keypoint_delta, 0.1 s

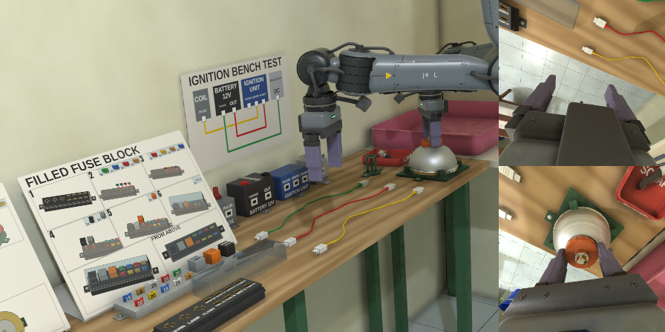R 483 449 1793, 0 100 0, -2 0 100, 56. L 120 351 1259, 0 100 0, 49 0 87, 94. Base. Camera 547, -3 25 97, 99 11 0

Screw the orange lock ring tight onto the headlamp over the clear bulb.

R501502499499500510500500491 L500500500 B500500500
